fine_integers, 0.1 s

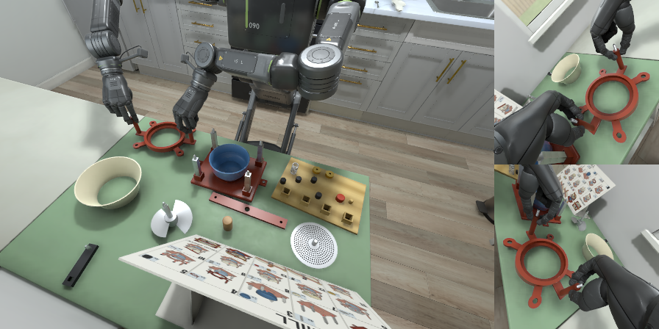R 419 -354 85, 0 0 -100, 79 61 0, 6, tips 15 36 124, 24 56 125, 6 57 125, -10 42 57, -21 40 52. L 393 -155 84, 0 0 -100, -92 38 0, 6, tips 15 -36 124, 23 -58 125, 6 -55 125, -10 -40 58, -21 -40 53. Base. Camera 866 191 562, -62 -19 -76, -32 95 3
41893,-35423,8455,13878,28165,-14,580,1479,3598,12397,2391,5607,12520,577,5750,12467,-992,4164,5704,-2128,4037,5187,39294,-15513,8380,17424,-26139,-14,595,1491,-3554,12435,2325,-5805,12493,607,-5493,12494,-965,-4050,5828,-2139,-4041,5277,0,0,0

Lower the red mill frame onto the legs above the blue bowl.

41945,-35026,12015,13999,28109,5,0,1680,5298,11747,2198,4766,12175,577,5000,12117,-1053,4212,5662,-2086,4034,5185,39417,-15168,11974,17367,-26188,-18,0,1692,-5706,11584,2183,-4754,12093,586,-4543,12043,-969,-4104,5726,-2116,-4083,5190,6,1,0
